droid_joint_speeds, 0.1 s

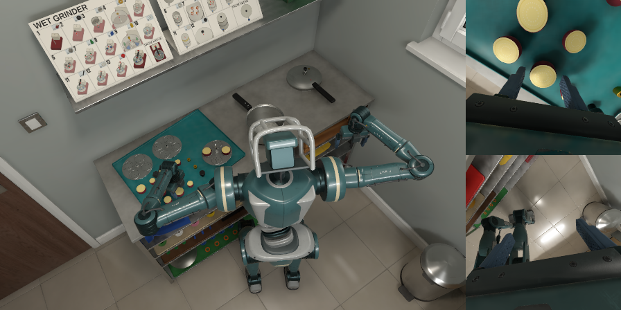R joints 35 103 -16 132 -69 97 -143, 275 -367 194, 0 0 -100, 0 -100 0, 110. L joints 78 118 -94 132 85 -75 77, 210 458 32, 0 -1 -100, 89 -47 0, 62. Torso joints 358. Base. Camera -614 140 1498, 57 2 -82, -7 -100 -7

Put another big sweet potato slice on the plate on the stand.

[0.00, 0.00, 0.00, 0.00, 0.00, 0.00, 0.00, 0.00, -0.03, -0.05, -0.07, -0.01, -0.06, 0.08, 0.05, 0.43, 0.000, 0.000, 0.000, 0.00]
